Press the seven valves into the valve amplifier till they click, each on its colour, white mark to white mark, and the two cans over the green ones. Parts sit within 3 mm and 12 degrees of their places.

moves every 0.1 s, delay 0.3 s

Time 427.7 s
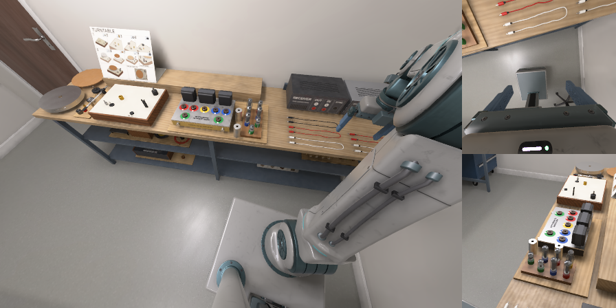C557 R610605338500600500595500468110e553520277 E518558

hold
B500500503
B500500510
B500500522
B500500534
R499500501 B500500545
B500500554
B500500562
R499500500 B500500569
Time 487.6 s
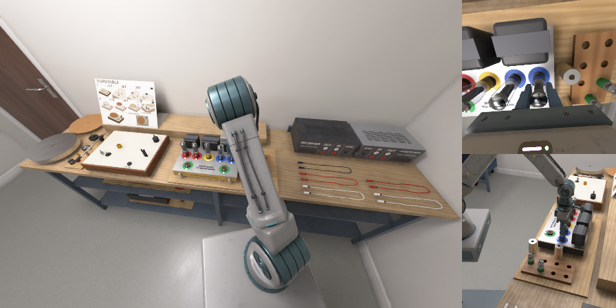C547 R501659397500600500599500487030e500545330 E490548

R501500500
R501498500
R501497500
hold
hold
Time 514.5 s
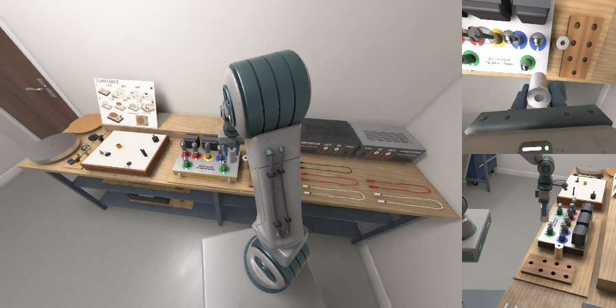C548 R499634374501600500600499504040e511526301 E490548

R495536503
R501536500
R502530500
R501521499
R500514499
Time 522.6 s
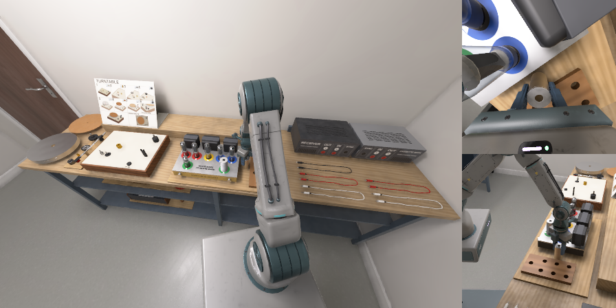C548 R521675395501600500561499579040e518549339 E490548

R500494500
R500487500
R500473500e497486485
R500462500
R499450500
R500444500
R499440500
R496441500
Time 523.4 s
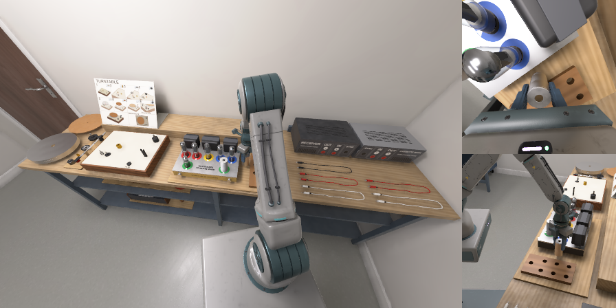C548 R521666394501600501561499579040e517544334 E490548

R487444499
R476449498
R462458496
R453468495500500501500
R446478494
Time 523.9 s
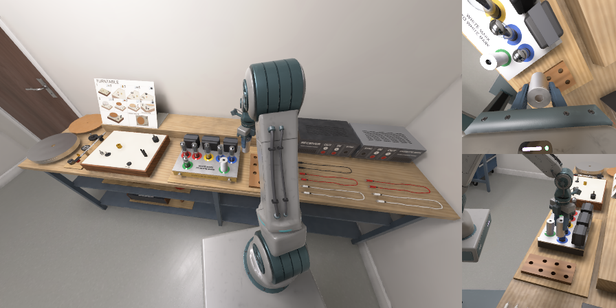C548 R519637394501600501561499579040e519533319 E490548

R443485494
R441491494
R441496494
R441500493
R441503493e473510504
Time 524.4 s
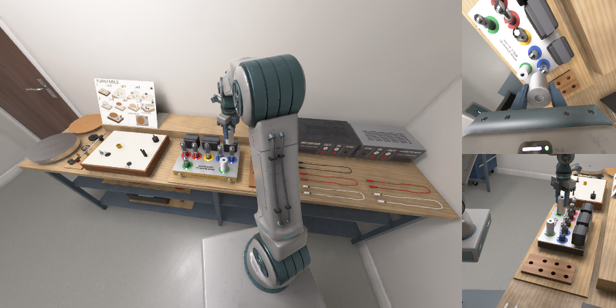C548 R496621392501600501561499579040e514530312 E490548

R441507494
R442512494
R444517494
R446521494
R453528494
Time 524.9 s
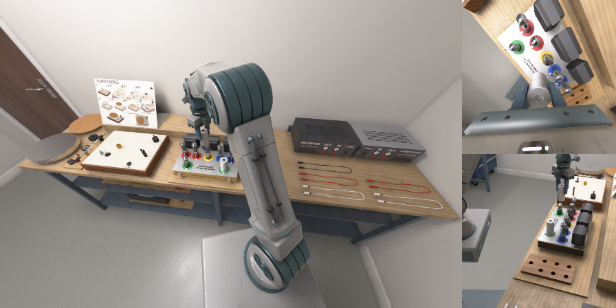C548 R466621388501600501561499579040e502535314 E490548

R464534496500500500500
R480540498
R493542499
R500538500
R502530500
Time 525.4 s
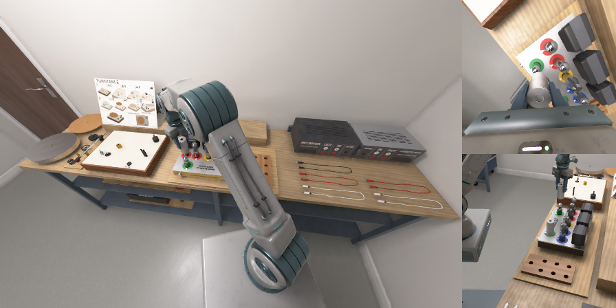C548 R441633386501600501561499579040e488544319 E490548

R501520500
R501513500
R500506500
hold
R500500500
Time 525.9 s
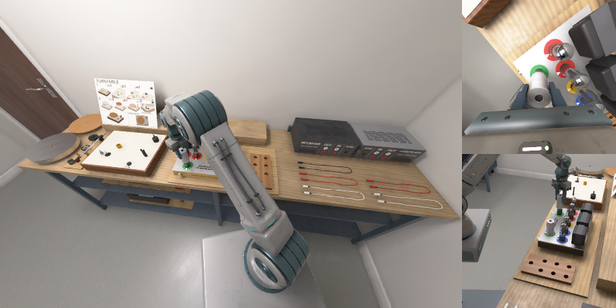C548 R439651385501600501561499579040e484550323 E490548

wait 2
R501501501
R501503501
R501506501
R500507500
R500505500
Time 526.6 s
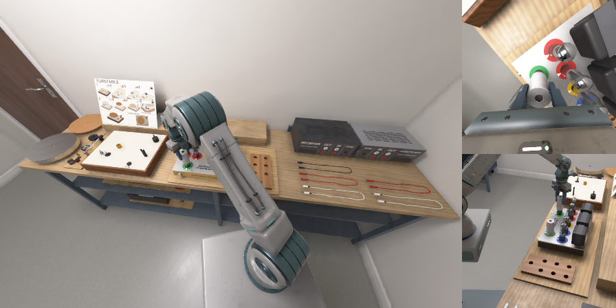C548 R439653386501600501561499579040e483551324 E490548

hold
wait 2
R500505500
R500512500
R500516500
R501515500
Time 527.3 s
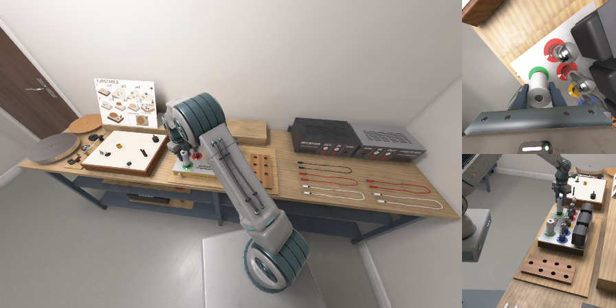C548 R439655386501600501561499579040e483552325 E490548

R501512499
R500509500
R500510500
R500513500
R500514500
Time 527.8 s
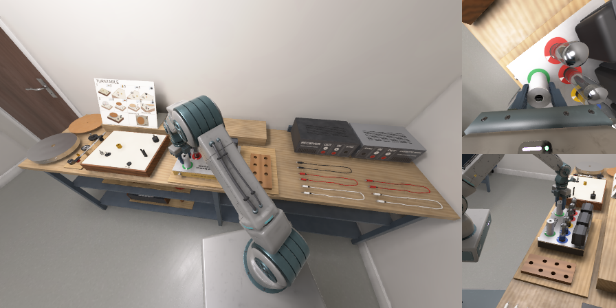C548 R439661386500600501561499579040e481555326 E490548

hold
R500509500
R500505500
R501504500
hold
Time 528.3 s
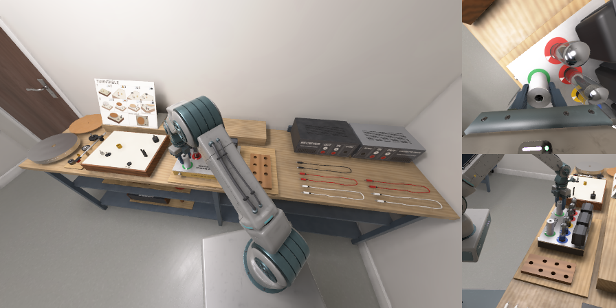C547 R438661387500600501561499579040e481555327 E490548

hold
R500501500
R500499500
R500498500
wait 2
R501499500500500500518
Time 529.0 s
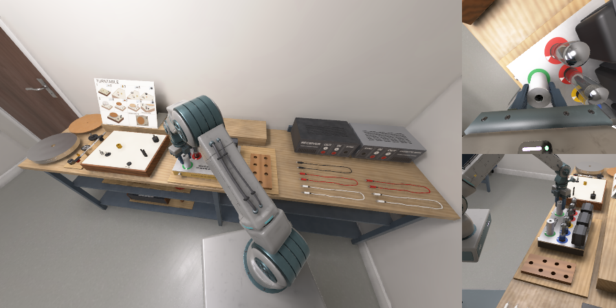C548 R439661386500600501561499579040e481554326 E490548

hold
hold
hold
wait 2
R500492500
R500481500
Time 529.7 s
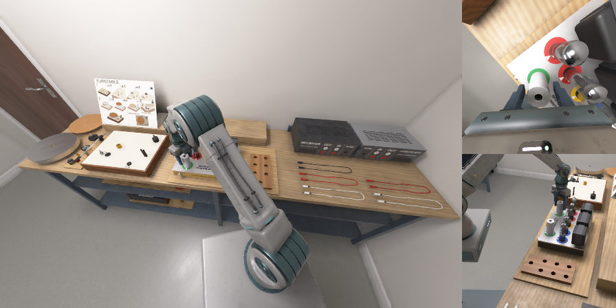C548 R439661386500600501561499579058e482554326 E490548

R501464499
R504454496e510480484
R512450491e516474479
R519454485e521472477
R523463483e522473478
R522472483499500500500
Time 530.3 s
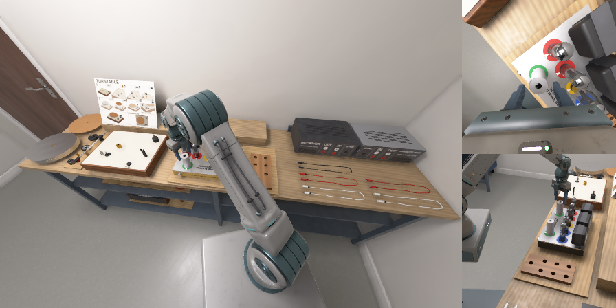C548 R439648385500600501561499579058e485549322 E490548

R516482487
R511489492
R506495496
hold
hold
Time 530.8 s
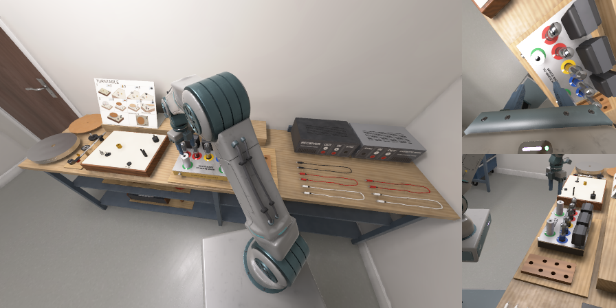C548 R449631378500600501561499579058e494537312 E490548

hold
hold
hold
hold
hold
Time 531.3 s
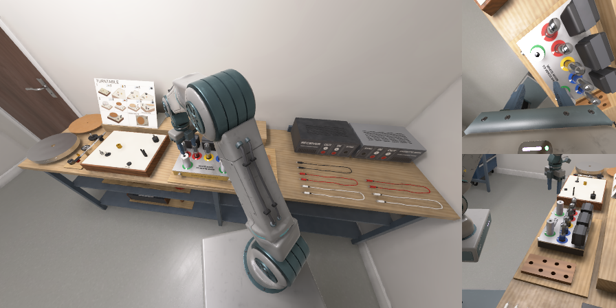C548 R451630377500600501561499579058e496535311 E490548

hold
hold
hold
hold
